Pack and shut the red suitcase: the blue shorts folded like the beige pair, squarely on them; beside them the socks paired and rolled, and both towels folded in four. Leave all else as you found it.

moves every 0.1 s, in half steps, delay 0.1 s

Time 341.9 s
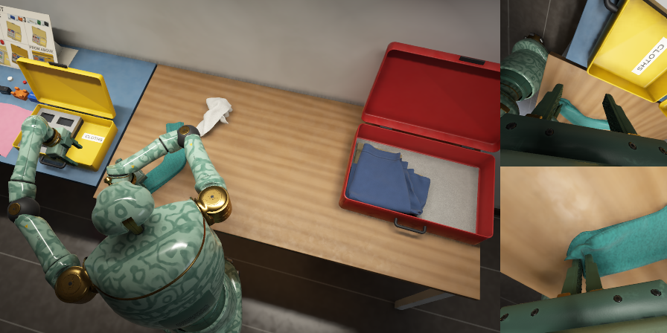C564 R385863402514598514572480566008e441803429 L328825419526597499505500600066e316786349

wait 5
R504506504500500500500
R504500504494500505500
R503492503488500511500
R503486500487500515500
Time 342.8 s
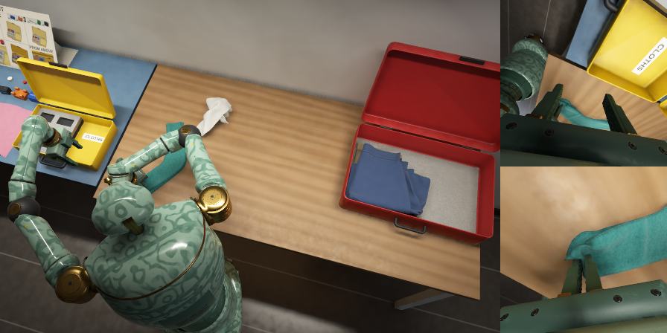C564 R386863403513598512573482566007e443804429 L328825419526597499505500600066e316786350

R501482499485500517500
R503484500482500519500
R506488503480500522500
R507488504478500523500
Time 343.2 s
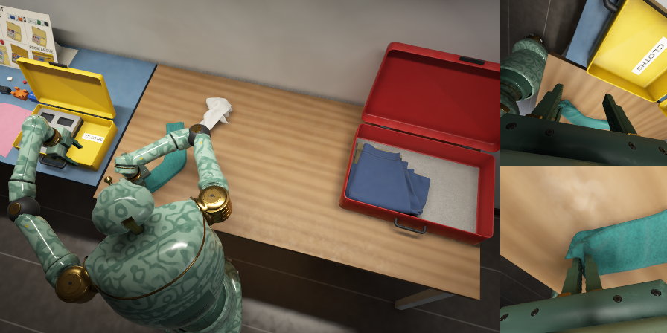C564 R386860403501600501574499568007e452807432 L328825420526597499505500600066e316786349

R507488504478502523500
R507490504479502525500
R507490504478500526500 L501500499
R507488504477500525500
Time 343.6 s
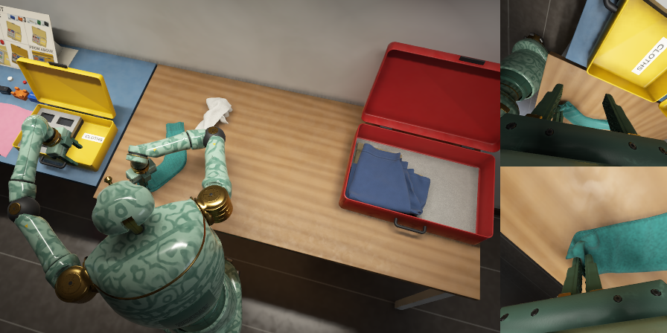C564 R388858404483597485572523565007e466814432 L328825420526597499505500600066e316786349

R507488504478500523500
R507494504479500525500
R508498506479500525500
R507500507480500522500
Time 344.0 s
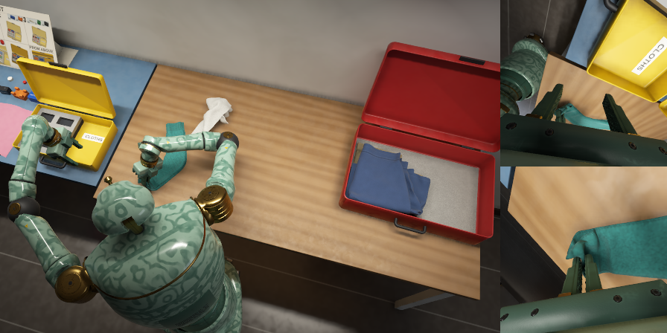C564 R389856405466589470566546560007e479820430 L328825420526597499505500600066e316786349

R505502506480500522500
R507502504478500523500
R510502505478500523500
R508500506480502522495
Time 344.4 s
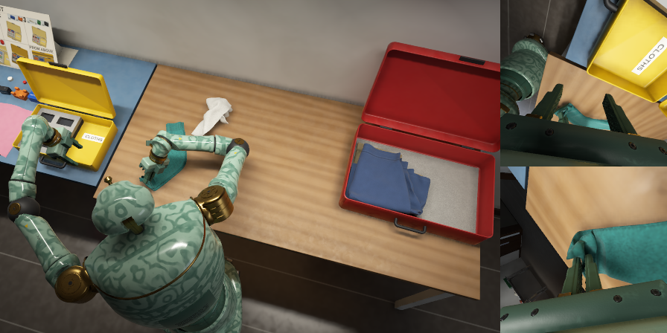C564 R391856407452576456556565551007e488826426 L328825420526597499505500600066e316786349

R508500506480502522500
R510500507481500524500
R508500509482500522500
R504500504488500514500
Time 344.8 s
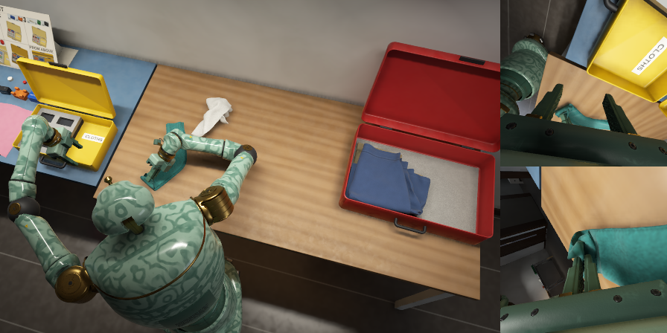C564 R393856409440560446544580540005e496831421 L328825420526597499505500600066e316786349

hold
R500498497499500501500
hold
hold
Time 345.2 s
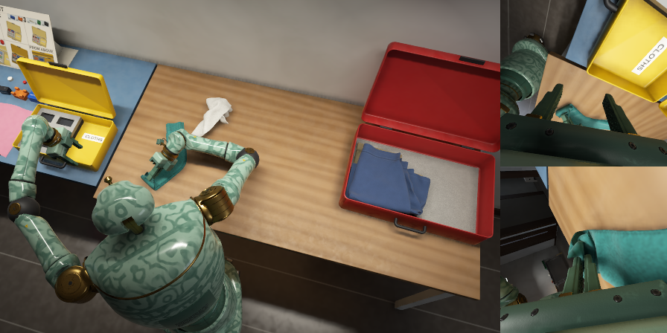C564 R393856409437553443539585536005e497833419 L328825420526597499505500600066e316786349

R508500506
R514502512
R518502513
R518502513500500500514
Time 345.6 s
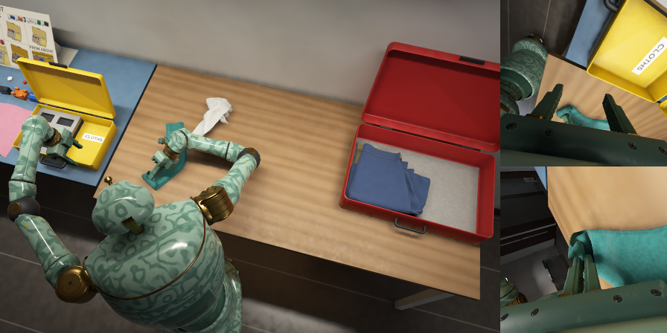C564 R395856411437553443539585536005e498832419 L328825420526597499505500600066e316786349

R511500509500500500505
R504498504500500500512
R501496501
R504494502
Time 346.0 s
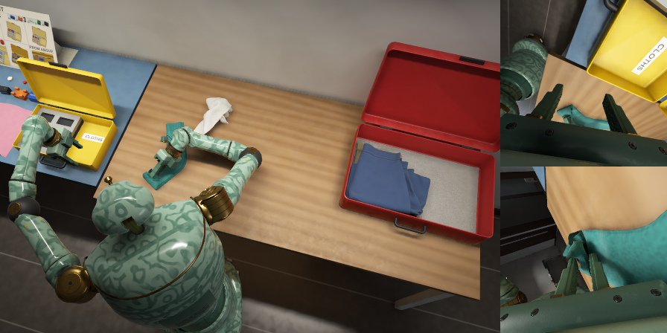C564 R397856413437553443539585536020e500831419 L328825420526597499505500600066e316786349

R510494505
R515494510501500499500
R518496516
R518494516501500499500
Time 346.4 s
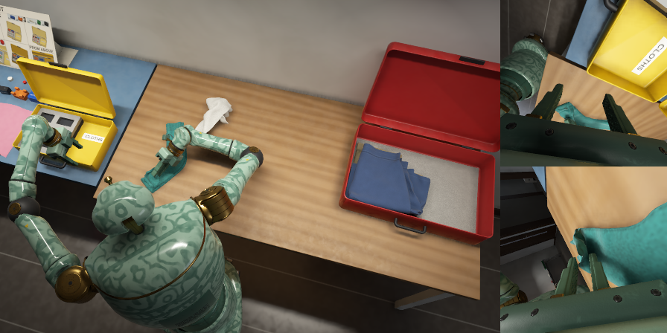C564 R399855415437553444539585536020e501830419 L328825420526597499505500600066e316786349

R519494515503500497500
R519494515
R518494516501500499500
R517494515503500497510
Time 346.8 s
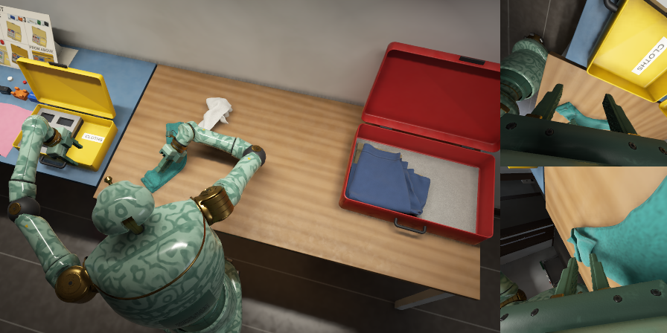C564 R403854418438555444540584537020e504827419 L328825420526597499505500600066e316786349

R510486507510500488500
R500478500518498481509
R496472496521498475500
R497470494521500475510
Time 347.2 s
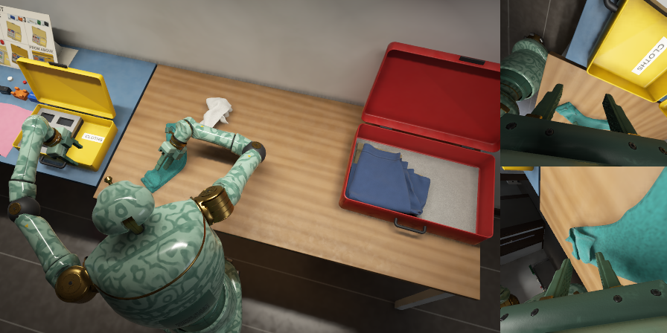C564 R405851420444566449548576544039e503823421 L328825420526597499505500600066e316786349

R499470496522500477500
R497474497523500475504
R493482496523500475500
R492494491522500477503
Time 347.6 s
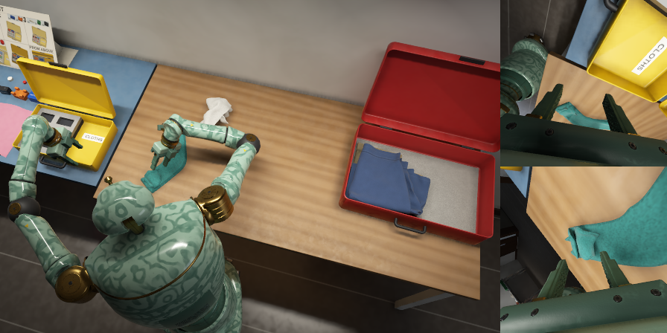C564 R404845419457582462561557555053e498817426 L328825420526597499505500600066e316786349

R490500490520500478500
R490498490520500478503
R490498490521500475500
R492498491521498475503
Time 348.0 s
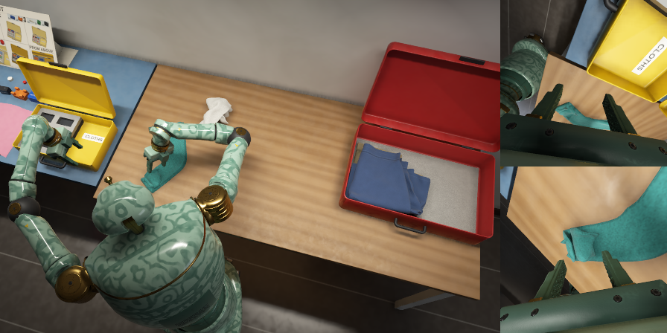C564 R402845417472593476569537562059e489812431 L328825420526597499505500600066e316786349

R492498491522498477500
R492498491522500477503
R490496490520500478500
R492496491520500478503
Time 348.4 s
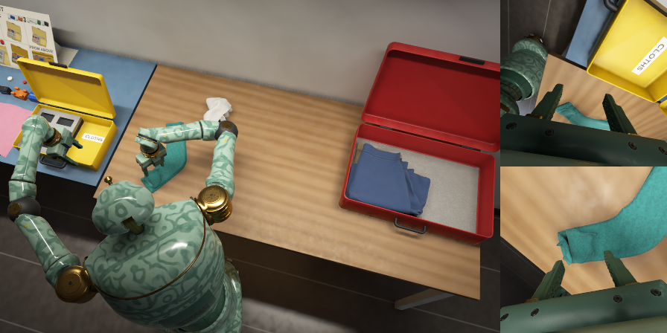C564 R400845415490599491573514566065e477805434 L328825420526597499505500600066e316786349

R492496491522500477500
R492496491522500477503
R490494490521500475500
R492494491518500478500
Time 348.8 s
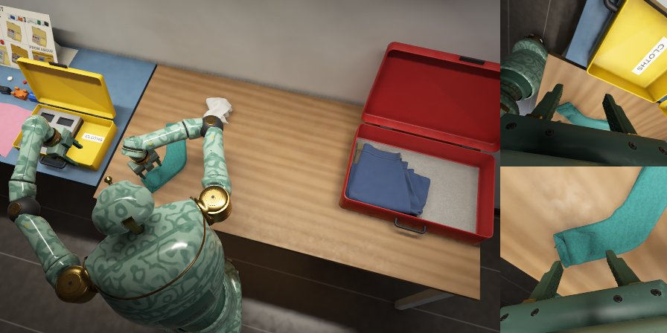C564 R398844413507600507574490567071e463797435 L328825420526597499505500600066e316786349

R495496494512500486500
hold
hold
hold
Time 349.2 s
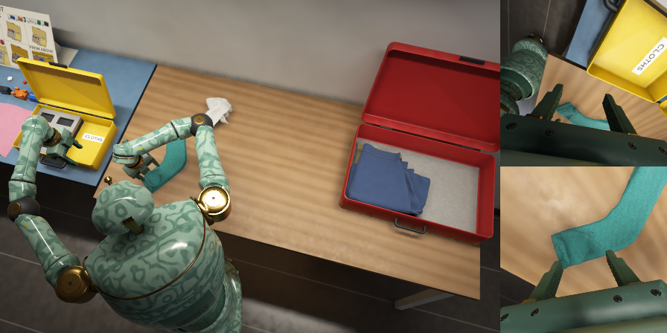C564 R397844412515598514573479565071e455792434 L328825420526597499505500600066e316786349

hold
hold
hold
R499500499
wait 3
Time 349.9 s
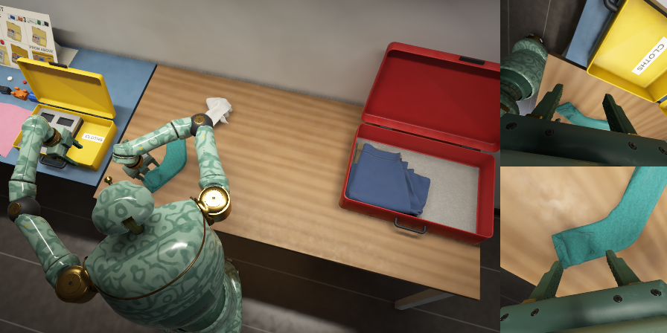C564 R396844412515598514573479566071e454792434 L328825420526597499505500600066e316786349

R492520488500498500491
R481542480500498500482
R475552477
R477550478
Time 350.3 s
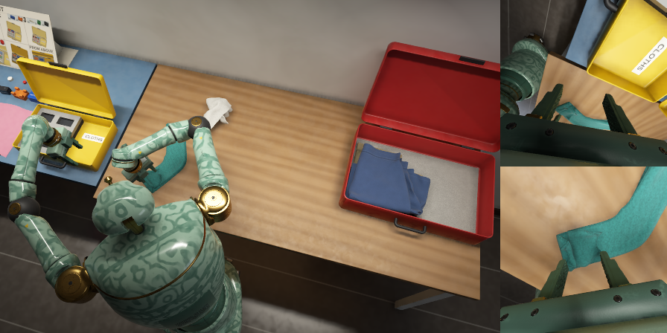C564 R394850410515598514572479566053e452795433 L328825420526597499505500600066e316786349

R488538484
R496528493
R500524497
R501524499
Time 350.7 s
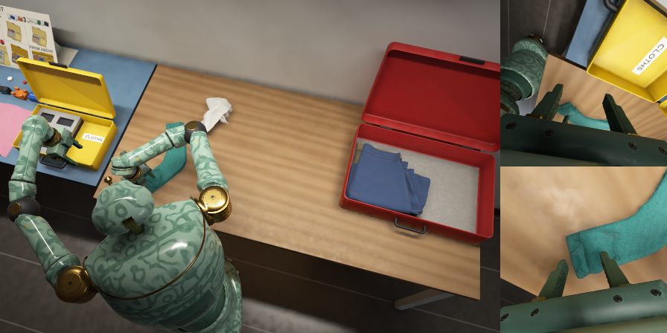C564 R391858407515598514572479566053e448801431 L328825420526597499505500600066e316786349

R501524499
R500522500e503522497
hold
hold
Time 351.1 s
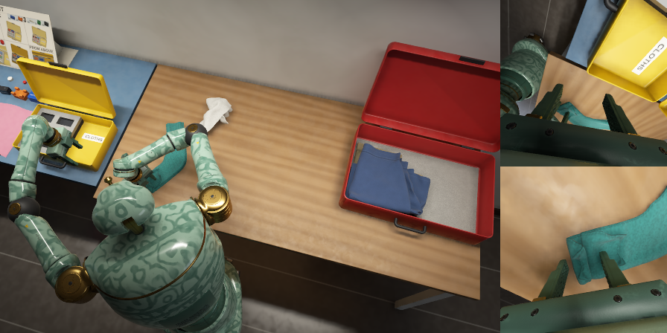C564 R391862407515598514572480566052e448804431 L329825419525597499505500600066e316786349

hold
hold
R503512500501500499496
R504512502501500499491
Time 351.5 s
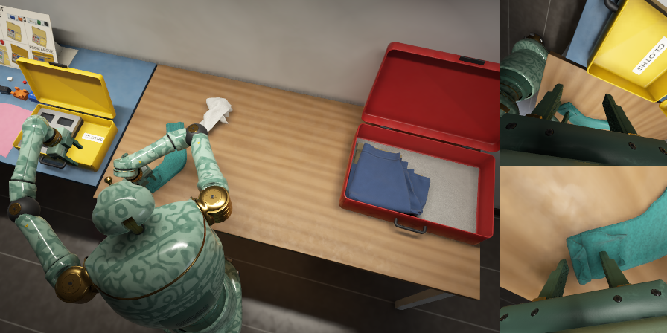C564 R391862407514598513572480566052e448805431 L329825419526597499505500600066e316786350

R507512504501502499500
R510510507501502499496
R510512507
R510510507501500499494
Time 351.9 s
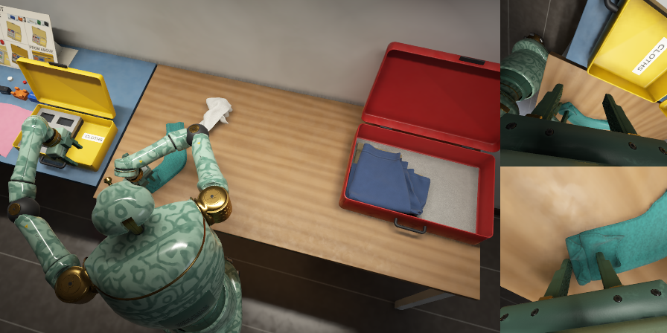C564 R391862407513598513573482566041e449806431 L328825419526597499505500600066e316786349

R511512509
R511510509502500496494
R511510509502502496500
R511510509501502499494
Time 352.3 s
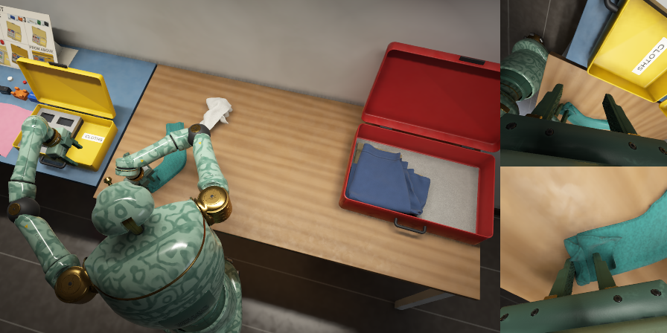C564 R392862408513598512572482567031e451806431 L328825419526597499505500600066e316786349

R511510509
R510510507500500500494
R510510507499500501500
R508508506497500503495
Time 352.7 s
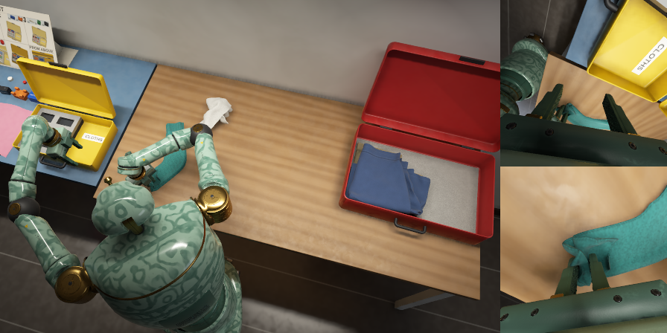C564 R393863409511599511573484566020e453806432 L328825419526597499505500600066e316786350

R507508504497500503500
R506508503497500503495
R507508504496500504500
R506510503496500504497
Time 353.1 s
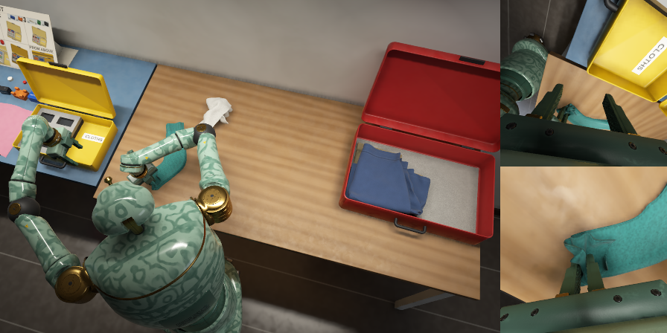C564 R394863410509599510573487567011e455807432 L328825419526597499505500600066e316786350

R506510503496500504500
R506510503494500503500
R507510504494500503500
R507510504496500504500
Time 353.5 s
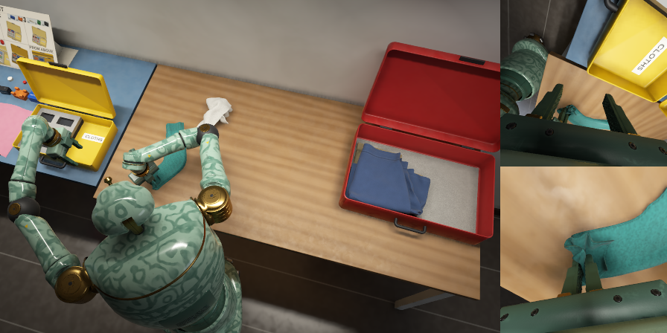C564 R394862410506600506574491567007e458808433 L328825419526597499505500600066e316786349

hold
hold
hold
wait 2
R504502502494500505500
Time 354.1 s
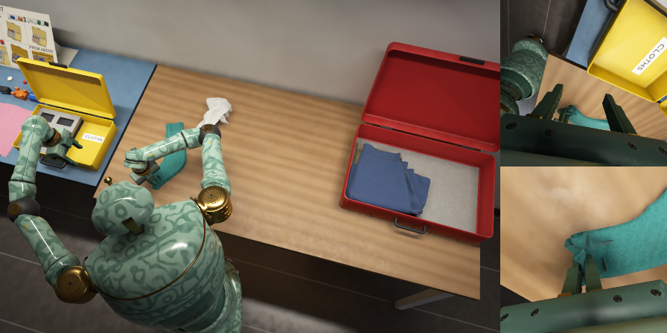C564 R394862411504600505574494567007e460809433 L328825419526597499505500600066e316786349

R506494503488500511500
R506486503484500515495
R506482503485500517500
R507484504484500518500
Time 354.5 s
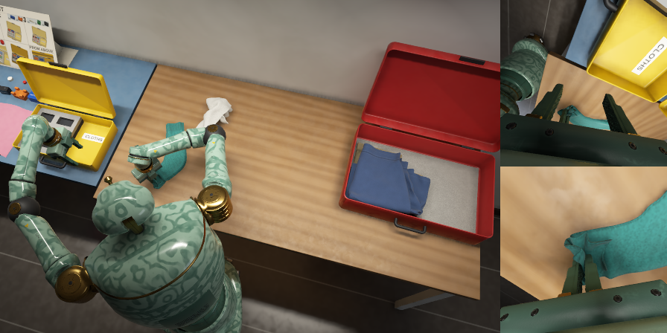C564 R395861411497600498574504567004e466811433 L328825420526597499505500600066e316786350

R508486506481502521500
R510486507480502522500
R510486507481500524500
R511486506481500524500
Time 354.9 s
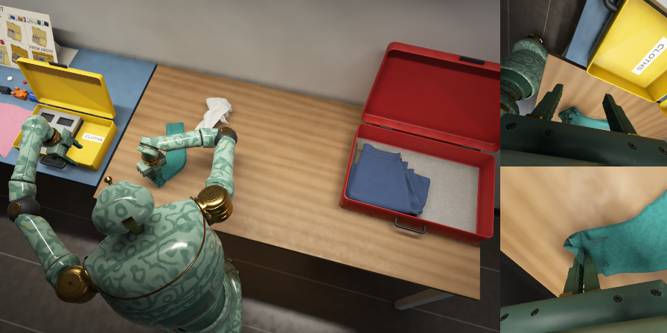C564 R397858413483597485572523565004e477814432 L328825420526597499505500600066e316786349

R510488507481500521500
R511486509481500521500
R511488509480500522500
R513494507478500523500
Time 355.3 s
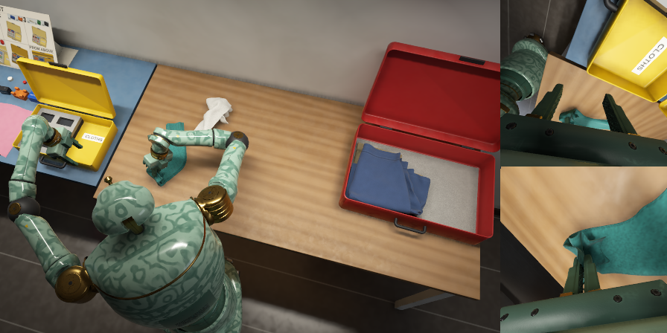C564 R399855415468590472567543561004e488818429 L328825420526597499505500600066e316786349

R512502510478500523500
R514504512478500523500
R514504512477500525500
R514504512478502526500
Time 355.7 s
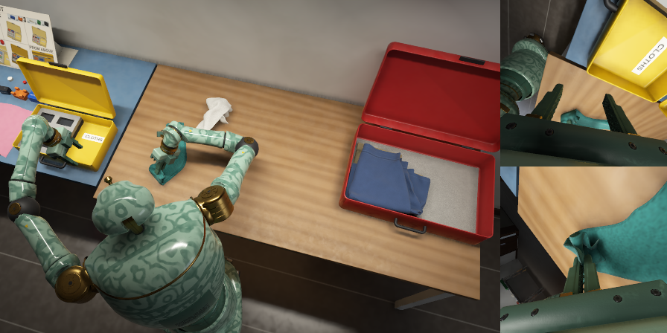C564 R402855417454578458557563552004e498822425 L328825420526597499505500600066e316786349

R517504512479502525500
R517504512478500523500
R514502512480500522500
R508502509487502515500
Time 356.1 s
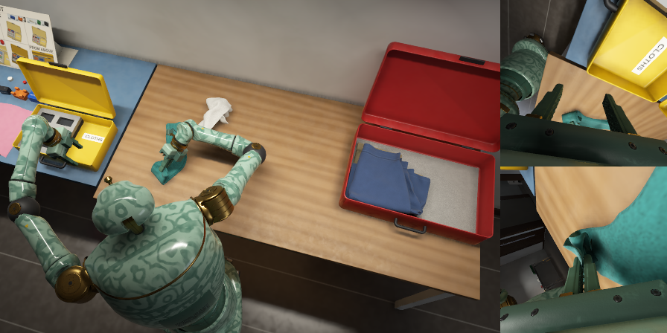C564 R405856420441560446544580540004e504825420 L328825420526597499505500600066e316786349

hold
hold
hold
hold
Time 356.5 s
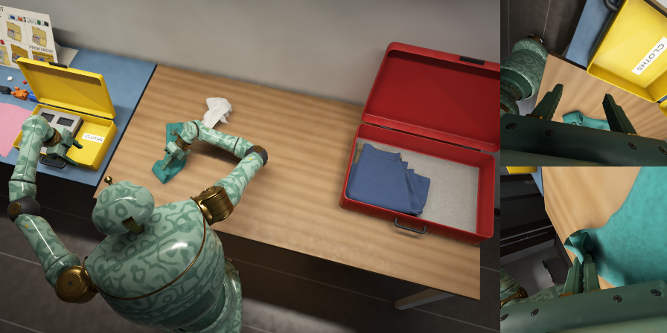C564 R406856421436553444539585535004e505827418 L328825420526597499505500600066e316786349

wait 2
R506500503
R510502507500498500514
R508500506500498500506
R504498502
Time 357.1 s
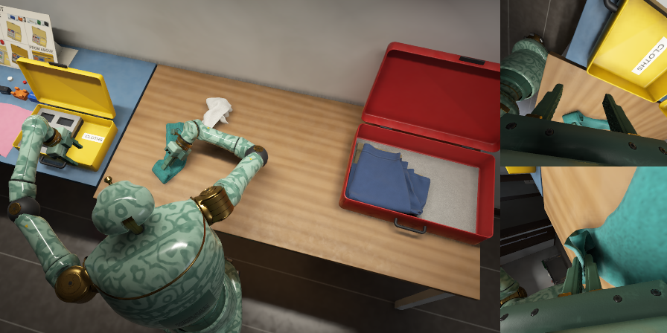C564 R407856422437553443539585536018e506826418 L328825420526597499505500600066e316786349

R503496500
R504496502500500500510
R510496507
R515494513501500499500
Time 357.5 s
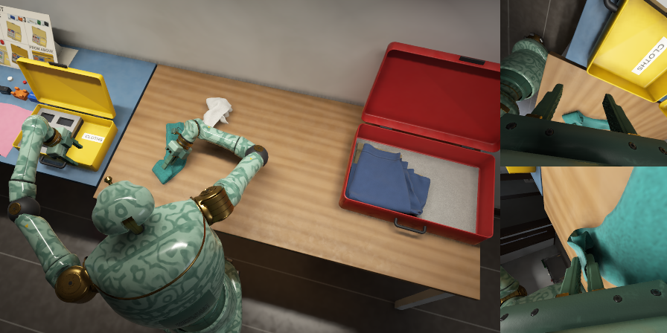C564 R408856422437553443539585536020e506826418 L328825420526597499505500600066e316786349

R517494515
R518494513501500499500
R519494515503500497500
R518494516
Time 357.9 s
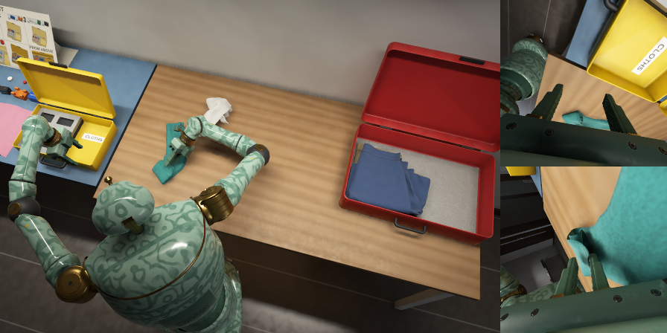C564 R411855426437554443540584536020e508824419 L328825420526597499505500600066e316786349

R518496516501500499500
R517494515503500497510
R510486507510500488500
R503478500518500481520
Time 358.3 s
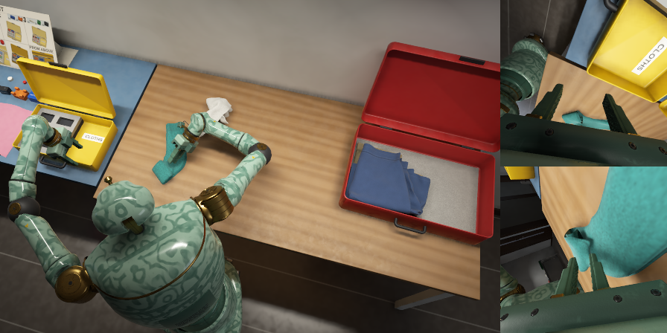C564 R415854429438556445541583538020e509822419 L328825420526597499505500600066e316786349

R500472497522500477500
R500472497521500475510
R499472499521500475500
R497474497522500477500
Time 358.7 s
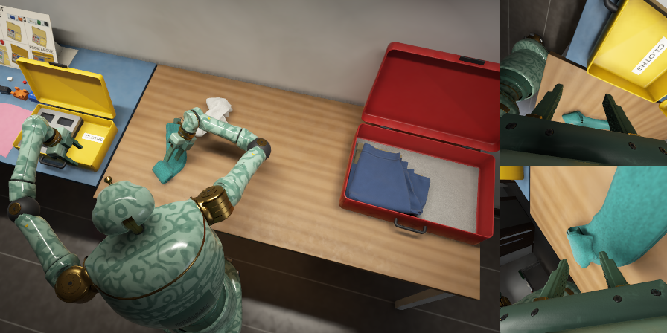C564 R415849429449572454554569549050e508816422 L328825420526597499505500600066e316786349

R493482493522500477500
R489492488522498477504
R486498485522498477500
R486500485522500477503
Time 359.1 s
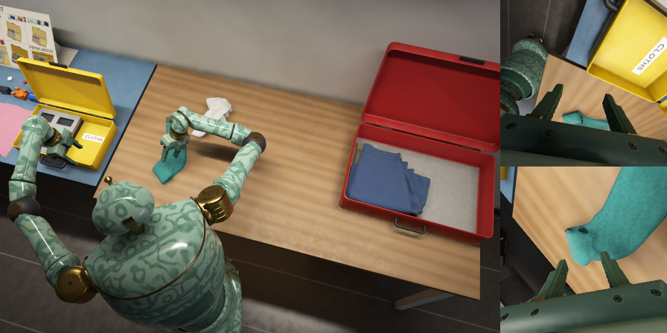C564 R414845428463587467564550558054e503812426 L328825420526597499505500600066e316786349

R488498487520500478500
R488498487519500476500
R488498487521500475500
R488498487522500477504
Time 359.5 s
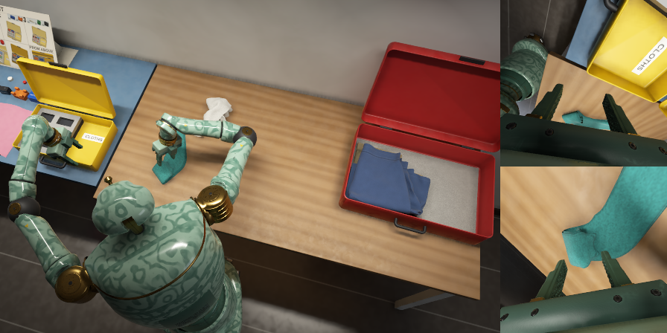C564 R411845425479596481571528564057e493808430 L328825420526597499505500600066e316786349

R488496487522500477500
R488496487522498477503
R486496488520498478500
R486496488519500476500
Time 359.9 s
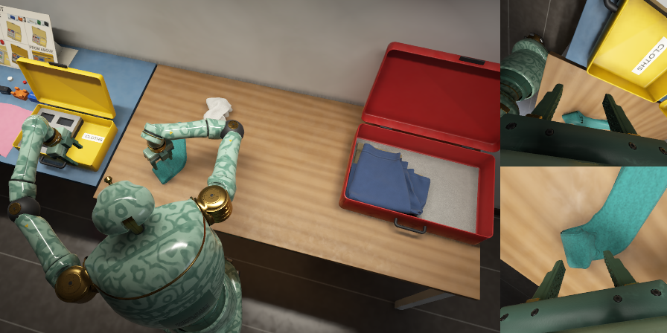C564 R408845423496600497574505567064e481803434 L328825420526597499505500600066e316786349

R488494487521500475500
R489494488520500478500
R493496493513500488500
R499498499504500496505
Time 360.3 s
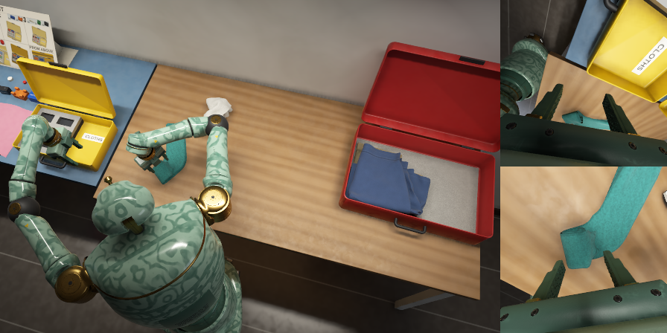C564 R405844420513598512573482566064e467795435 L328825420526597499505500600066e316786349

R501498499
R501498499500500500497
hold
hold
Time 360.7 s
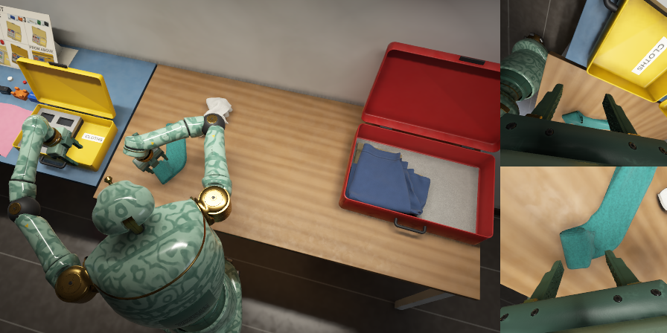C564 R405844420515598514573479566066e465794435 L328825420526597499505500600066e316786349

R501500499
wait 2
R496516496500500500496
R492532491500500500491
R492540488
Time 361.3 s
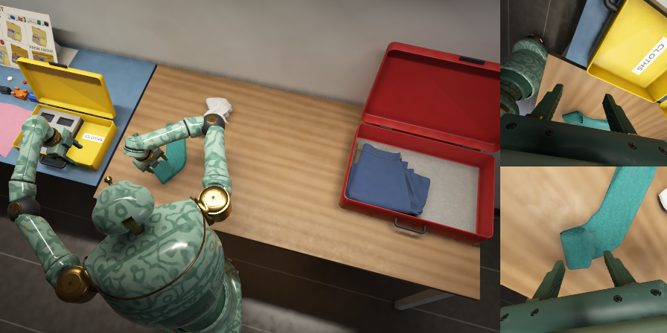C564 R405845420515598514572479566062e465795435 L328825420526597499505500600066e316786349

R492538491
R496530493
R500522497499500501500
R501518499
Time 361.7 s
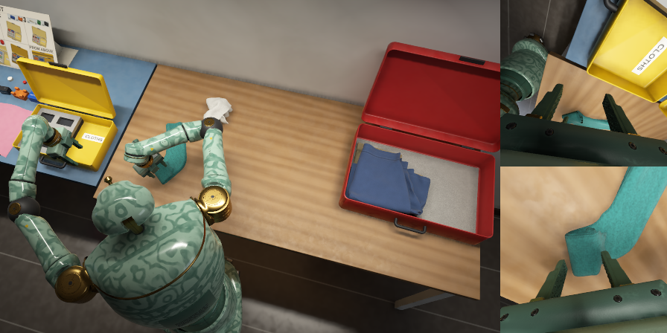C564 R403853418515598514573479566057e463800434 L328825420526597499505500600066e316786349

R500518500
R499518499
R501518499
R501518499
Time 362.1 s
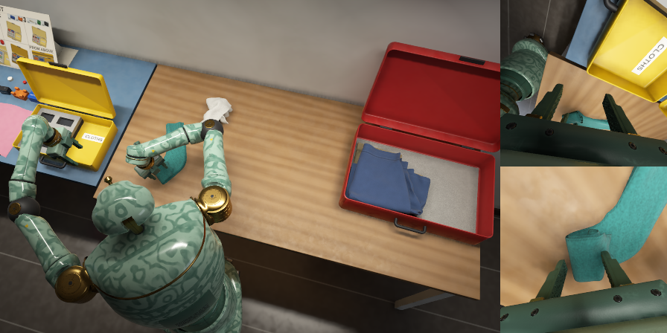C564 R403858418515598514573480566057e463803434 L328825420526597499505500600066e316786349

R501518499
R500518500
R500516500e500500500
R501510499
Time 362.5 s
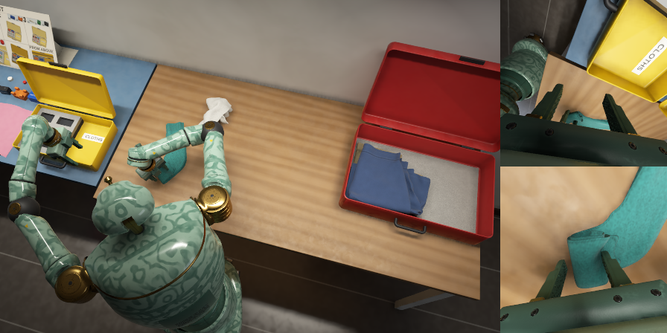C564 R403862418515598514573480566057e463806434 L328825420526597499505500600066e316786349

hold
hold
R503510500501500499496
R504510502500500500491
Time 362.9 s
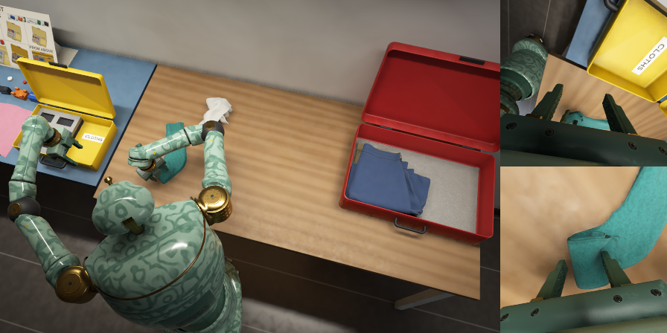C564 R403862418514598513573481566056e464805434 L328825419526597499505500600066e316786349

R507510504
R508510506500500500495
R508510506
R508508506500500497494
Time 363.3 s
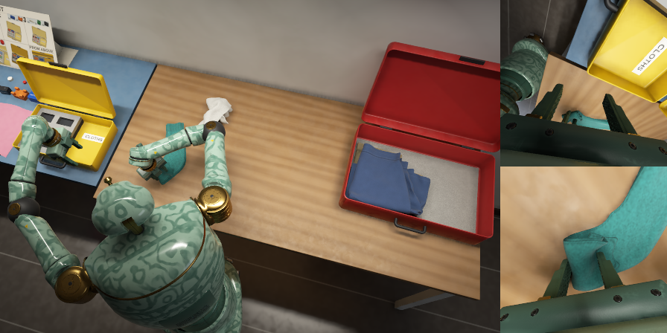C564 R403862418513598513573482566043e465805434 L328825419526597499505500600066e316786349

R510510507500500497500
R510508507500500500494
R510510507
R508508506500500500494
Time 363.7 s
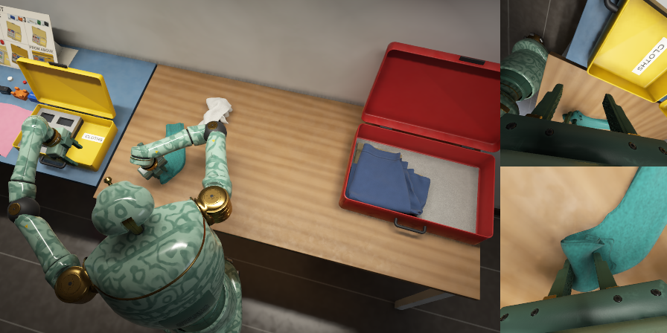C564 R404862419512599512573483567033e467805434 L328825419526597499505500600066e316786349

R508508506499500501500
R508508506497500503494
R508506506497500503500
R506506503497500503495
